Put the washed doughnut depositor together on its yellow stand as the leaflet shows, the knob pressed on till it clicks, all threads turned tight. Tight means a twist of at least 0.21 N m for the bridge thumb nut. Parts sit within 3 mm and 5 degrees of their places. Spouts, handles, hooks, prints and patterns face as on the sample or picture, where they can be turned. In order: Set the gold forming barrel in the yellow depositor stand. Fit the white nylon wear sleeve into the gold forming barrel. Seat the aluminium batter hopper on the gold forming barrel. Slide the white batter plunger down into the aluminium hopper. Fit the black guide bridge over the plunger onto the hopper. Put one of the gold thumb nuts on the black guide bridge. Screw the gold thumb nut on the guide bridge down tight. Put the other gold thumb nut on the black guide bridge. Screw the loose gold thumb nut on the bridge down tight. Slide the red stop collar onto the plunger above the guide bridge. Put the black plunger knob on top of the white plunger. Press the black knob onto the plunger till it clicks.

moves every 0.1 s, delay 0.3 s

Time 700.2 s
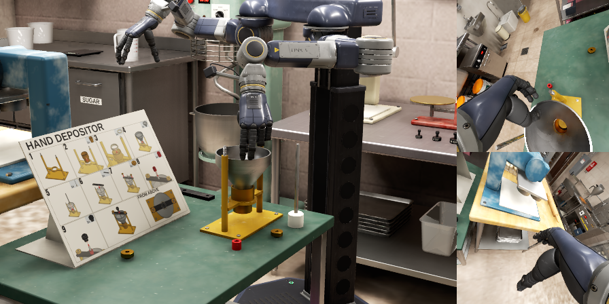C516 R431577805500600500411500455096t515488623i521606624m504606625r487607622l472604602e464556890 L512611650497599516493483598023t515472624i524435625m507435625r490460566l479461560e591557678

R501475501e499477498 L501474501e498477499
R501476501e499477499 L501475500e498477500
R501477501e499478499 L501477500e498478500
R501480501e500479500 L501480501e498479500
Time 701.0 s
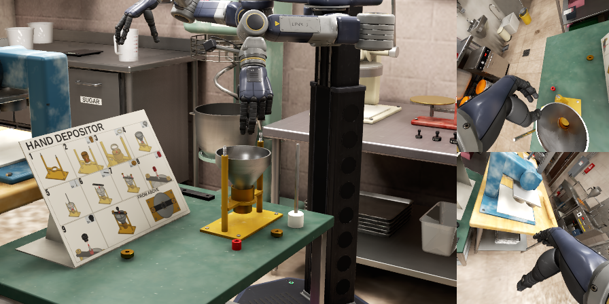C516 R431560805500600500411500455096t515488623i521606624m504606625r487607622l472604602e464540890 L512594649497599516493484598023t515472624i524435625m507435625r490460566l479461560e591541678

hold
hold
hold
R501499501 Lt499504502i499494502m499503498
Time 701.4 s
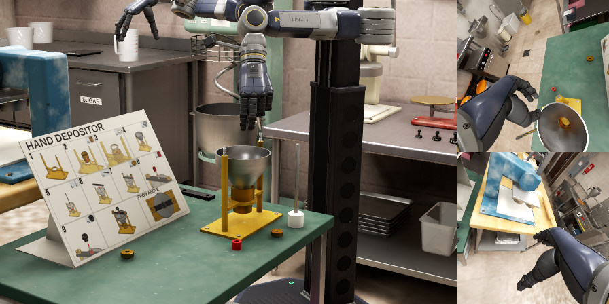C516 R431559805500600500411500455096t515488623i521606624m504606625r487607622l472604602e464538890 L512593649497599516493484598023t515472624i524435625m507435625r490460566l479461560e591539678

Lt499516503i497481503m498515486
Lt500529501i494469500m499522467
Lt501533498i495469497m501517461
Lt501524496i494479495m501506470
Li496491497m501501485
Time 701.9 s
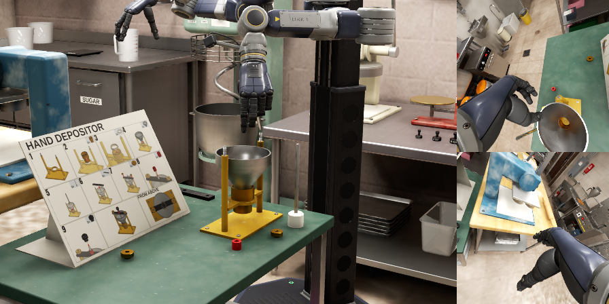C516 R431559805500600500411500455096t515488623i521606624m504606625r487607622l472604602e464538890 L512593649497599516493484598040t514488627i521415628m505451608r490460566l479461560e591539678

hold
Lm500499496
Lm500499496
hold
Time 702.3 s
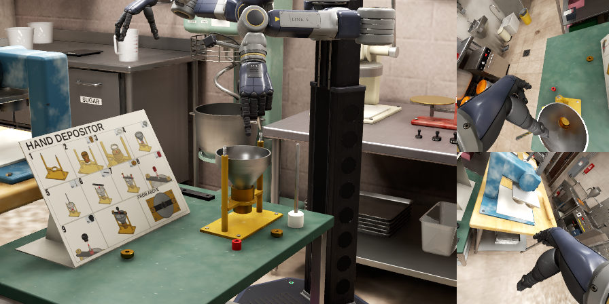C516 R431559805500600500411500455096t515488623i521606624m504606625r487607622l472604602e464538890 L512593649497599516493484598069t515511623i516397625m506458578r490460566l479461560e591539678

Lm500500499
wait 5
L505500503499498500500t500492502i500503501
L510502505498496499500t500484501i500512500
L513503507498496499500t500483497i500512500
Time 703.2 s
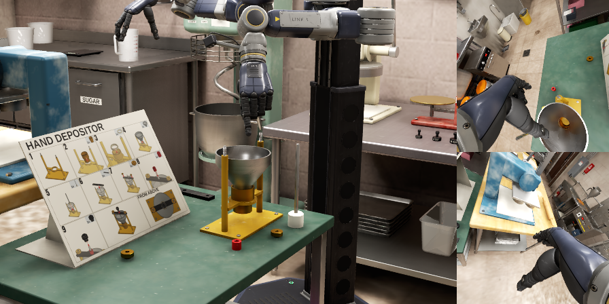C516 R431559805500600500411500455096t515488623i521606624m504606625r487607622l472604602e464538890 L512593649497599516493484598070t515512623i515397625m506457574r490460566l479461560e591539678

L515503507498495499500t500488493i500509496
L518503508498493499500t500489486i500511485
L521504509497492499500t500490486i500511483e511497504
L521505510497491499500t501488490i501510487
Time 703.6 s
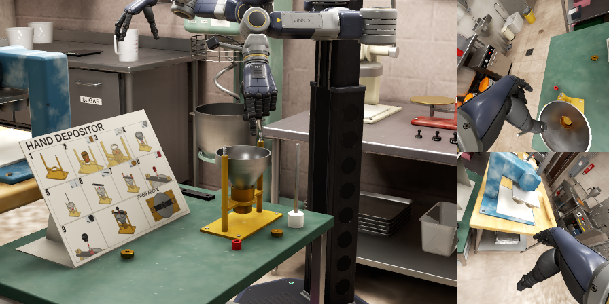C516 R431559805500600500411500455096t515488623i521606624m504606625r487607622l472604602e464538890 L516594651497599514488486598047t516495622i515410625m506457574r490460566l479461560e594540679

L521505510497491498500t501488495i501510495
L520505510497491498500i501510499
L519505509496491498500t500498499i500505500
L518505508496490498500t500501500i500503500
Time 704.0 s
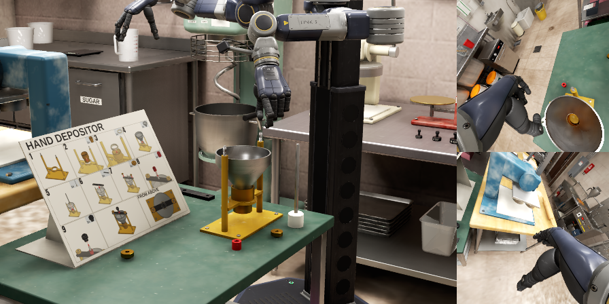C516 R431559805500600500411500455096t515488623i521606624m504606625r487607622l472604602e464538890 L525596655497600509475490596026t516481607i516424608m506457574r490460566l479461560e599539681

L517505507497491499500i500501500
L516505508497492499500t500498500e504499502
L516505508498493499500t500498499i500503499
L517506508499495499500t501493498i502508497m500500498r500499498l500500498
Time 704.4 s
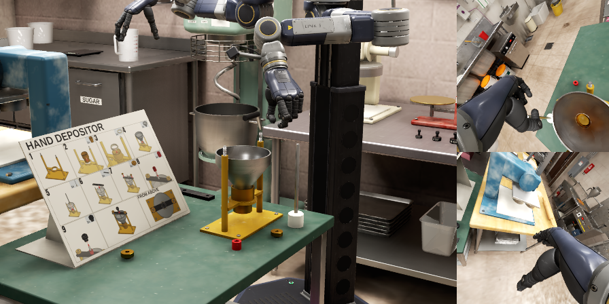C516 R431559805500600500411500455096t515488623i521606624m504606625r487607622l472604602e464538890 L533598658499600503462497592018t517477606i517432608m506457574r490460566l479461560e602541682

L517507508499498499500t500498500i500502500m500499500r500499500l501500500
L515507506t500500501i499497501m500500501r500500501
L512507505500499500500t500502501l500500501
L509507505
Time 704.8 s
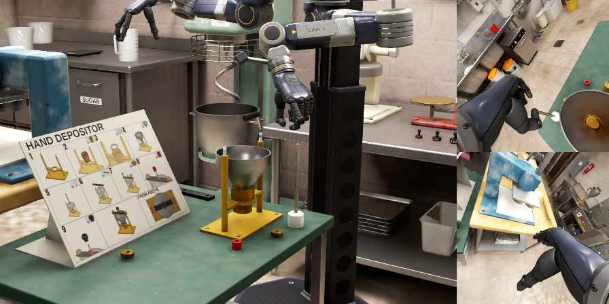C516 R431559805500600500411500455096t515488623i521606624m504606625r487607622l472604602e464538890 L540601661500600500454500589011t517472605i518437606m506457573r490460565l479461559e606542684

L507506503
L505503502
L502501502
hold
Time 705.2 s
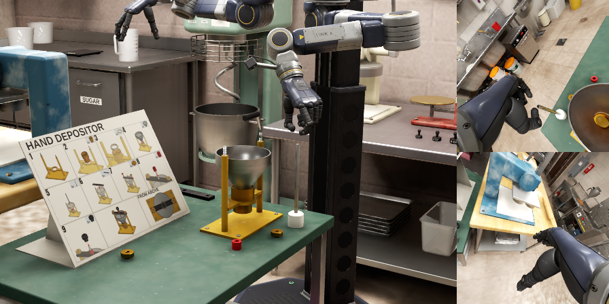C516 R431559805500600500411500455096t515488623i521606624m504606625r487607622l472604602e464538890 L544604663500600500453500588014t517474606i517433607m506457574r490460566l479461560e609543685

hold
L501504500
L501509500500499500500
L500513501e497505498
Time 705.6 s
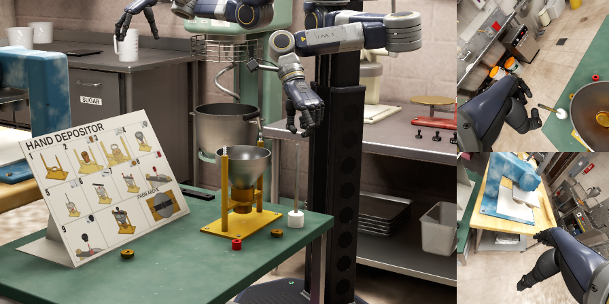C516 R431559805500600500411500455096t515488623i521606624m504606625r487607622l472604602e464538890 L545605663500600500453500588014t517474606i517432607m506457575r490460566l478461560e610543686

L500514501e496504498
L501515500
L501514501
L501511501
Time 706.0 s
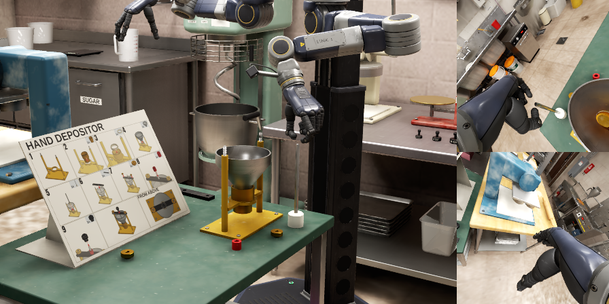C516 R431559805500600500411500455096t515488623i521606624m504606625r487607622l472604602e464538890 L545610663500600500452500588014t517474606i517432607m506457575r490460566l478461560e609545686

L501507501
L501503501
hold
hold
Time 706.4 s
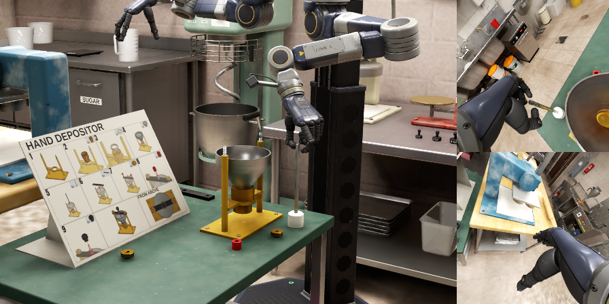C516 R431559805500600500411500455096t515488623i521606624m504606625r487607622l472604602e464538890 L545615663500600500452500588014t517474606i517432607m506457575r490460566l478461560e609548686

Lt500496500i500504500
Lt501495500i501505500
hold
Li500505500
Lt500499500i500505500
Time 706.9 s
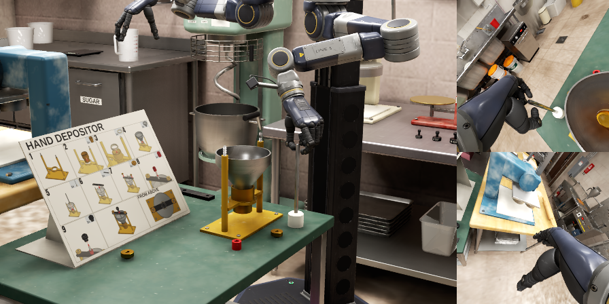C516 R431559805500600500411500455096t515488623i521606624m504606625r487607622l472604602e464538890 L545616663500600500452500588012t517472606i517434608m506457574r490460566l478461560e609548686

Lt500498500i501505500
L500500501t500497500i501505500
Lt500497500i501505500
Lt500497500i500505500
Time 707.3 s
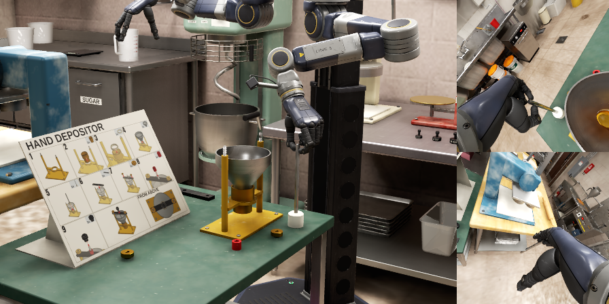C516 R431559805500600500411500455096t515488623i521606624m504606625r487607622l472604602e464538890 L545616663500600500452500588004t518468606i518441608m506457574r490460566l478461560e609548686

Lt500500499i500501499
Lt500498498i500502498m500500498r500500498l500500499
Lt501496497i501503497m500500497r500500497l501500497
Lm500500497r500500497
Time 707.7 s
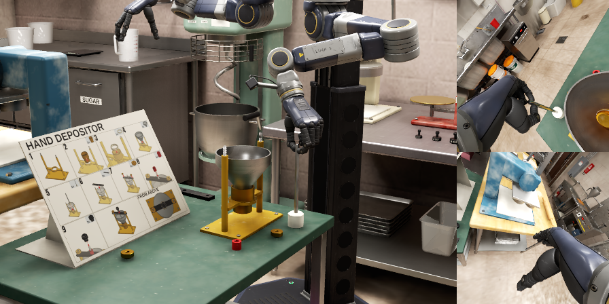C516 R431559805500600500411500455096t515488623i521606624m504606625r487607622l472604602e464538890 L545616663500600500452500588000t518466607i519445608m506457574r490460566l478461560e608549685

Lt500496498i501505498m500500497r500500497l501499497
Lt500496499m500500497r500500497l501499497
Lm500500497r500500497
Lm500500497r500500497l500500498
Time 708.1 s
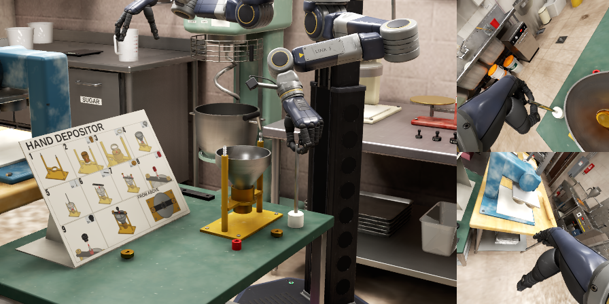C516 R431559805500600500411500455096t515488623i521606624m504606625r487607622l472604602e464538890 L545616663500600500452500588000t518465606i519444607m506457571r490460563l479461557e608549685

L501499500
L501497500t500496498m500500497r500499497l500500498
L501494501
L501490501m500500497l500499498
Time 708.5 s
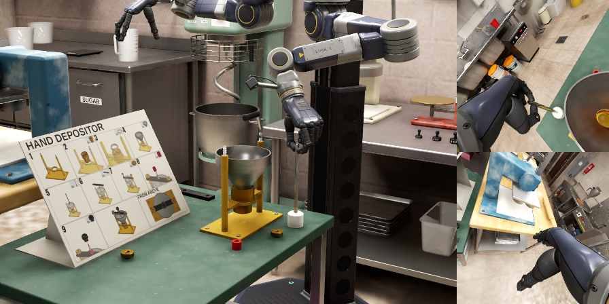C516 R431559805500600500411500455096t515488623i521606624m504606625r487607622l472604602e464538890 L545616663500600500452500588000t518466606i519445608m506457567r490460559l479460554e608549685

L501487501499501500500m500499498r499499499
L501480501499502500500e500487500
L501474501500503500500
L500470501500503500500m500499499r500499499l500499499
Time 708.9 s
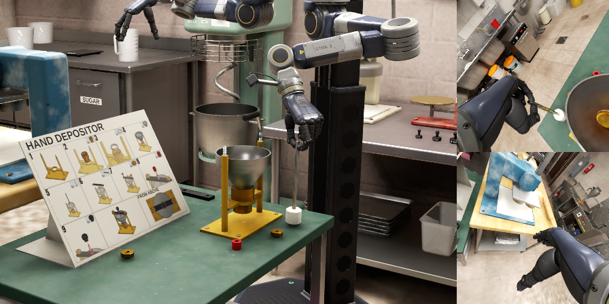C516 R431559805500600500411500455096t515488623i521606624m504606625r487607622l472604602e464538890 L545613663500600500452500588000t518466606i519445608m506456564r490459557l479459551e609547686

L500467501500504500500
L499463501500505500500e503481503
L498459501500505500500e502477503
L497457501500506500500e502471505
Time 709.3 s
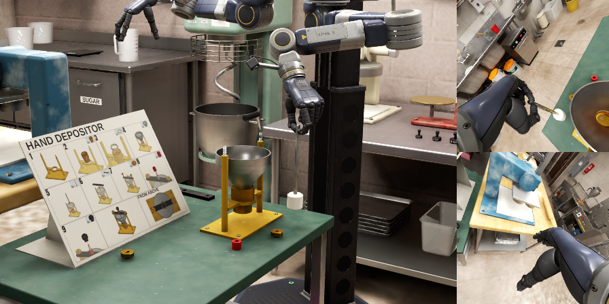C516 R431559805500600500411500455096t515488623i521606624m504606625r487607622l472604602e464538890 L545600663500600499457501590001t518466606i519445608m506455563r490458556l478458551e611540687

L495458502500507500500e502471506
L492460502500508500500e499477504
L490463502500509500500e497490500
L486467501500511500500e494499496
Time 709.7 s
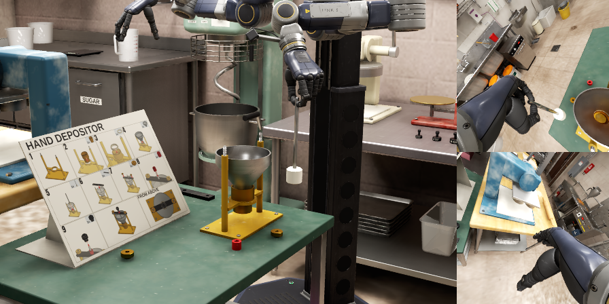C516 R431559805500600500411500455096t515488623i521606624m504606625r487607622l472604602e464538890 L544585663500600499464501593001t518466606i519445608m506455563r490458556l478458550e612532688

L483472501500512501500e491502494
L479479502499513501500
L478486503499514500500
L476492503499516500500
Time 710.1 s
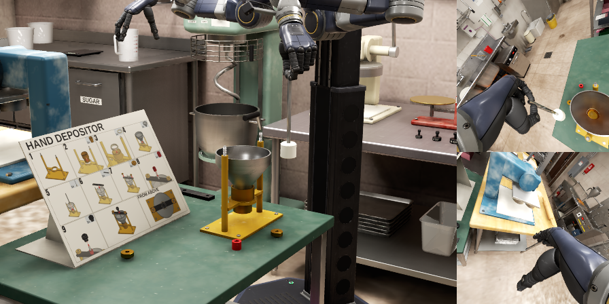C516 R431559805500600500411500455096t515488623i521606624m504606625r487607622l472604602e464538890 L538570663500600499478501598001t518466606i519445608m506455563r490458556l478458550e611526689

L476497503500517501500
L476504503500516501500
L477510502499514501500e490506494
L479517502499513500500
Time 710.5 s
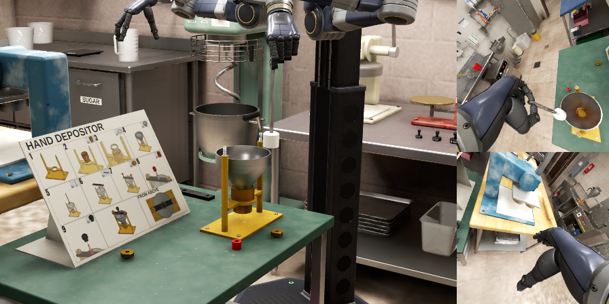C516 R431559805500600500411500455096t515488623i521606624m504606625r487607622l472604602e464538890 L528565664500600498501502600001t518466606i519445608m506455563r490458556l478458550e606526686

L482521502500512500500
L485521503500510501500e493521494
L489519502500507501500
R501499501 L492518502500505501500
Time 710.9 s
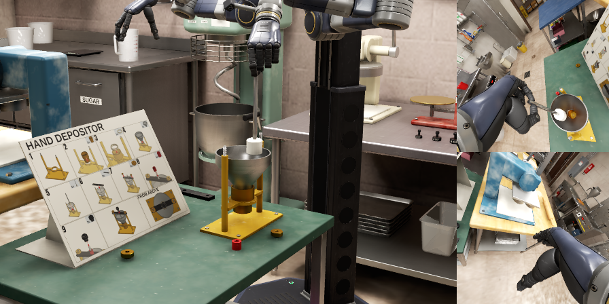C516 R431559805500600500411500455096t515488623i521606624m504606625r487607622l472604602e464538890 L518570665499600498522502598001t518466606i519445608m506455563r490458556l478458550e602529683

L494517501499503500500
L497514502499502500500
L499509501
L500504501
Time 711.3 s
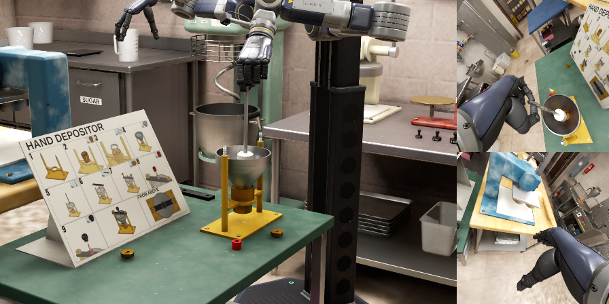C516 R431559805500600500411500455096t515488623i521606624m504606625r487607622l472604602e464538890 L512580665499600498532502595001t518466606i519445608m506455563r490458556l478458550e600538681

L501500501500500501500
hold
hold
L501504501498500500500
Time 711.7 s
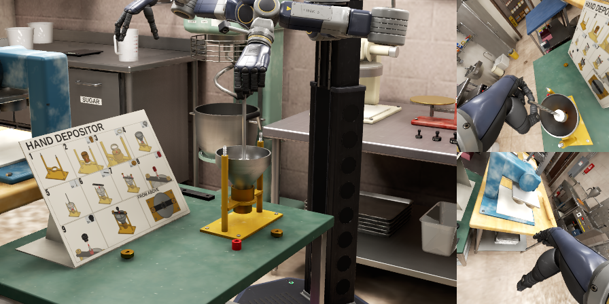C516 R431559805500600500411500455096t515488623i521606624m504606625r487607622l472604602e464538890 L512583665499600498533503594001t517465606i519445608m506455563r490458556l478458550e600540681

L500509501497500500500
L500511501
L500511502499500500500
L501509502
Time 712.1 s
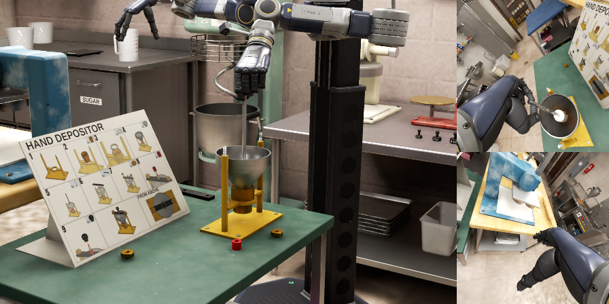C516 R431559805500600500411500455096t515488623i521606624m504606625r487607622l472604602e464538890 L512585665498600496533505594001t517465606i519445608m506455563r490458556l478458550e600541681

L501507501e499500500
L501508500
L501509500
L501511501
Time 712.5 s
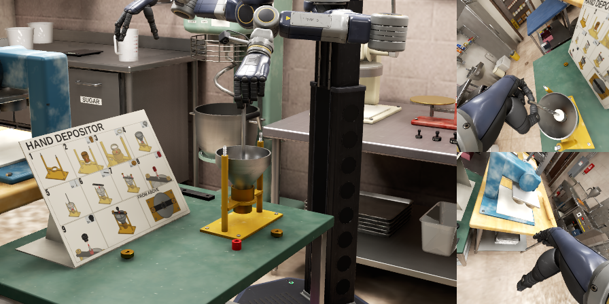C516 R431559805500600500411500455096t515488623i521606624m504606625r487607622l472604602e464538890 L511590665498600495533506594001t517465606i519445608m506455563r490458556l478458550e600543681

L501512501
L501513501
L501513501
L501513501
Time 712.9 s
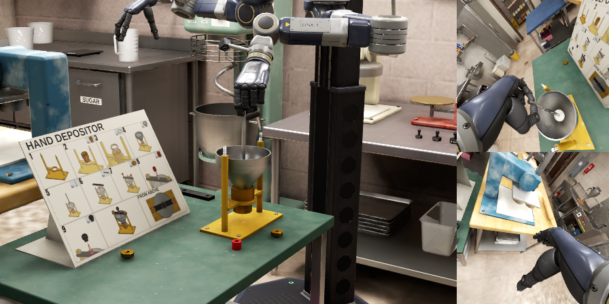C516 R431559805500600500411500455096t515488623i521606624m504606625r487607622l472604602e464538890 L511594665498600495533506594001t517465606i519445608m506455563r490458556l478458550e600545681

L501513501
L501513501e500506500
L501512501e499505500
L501509501e499504500
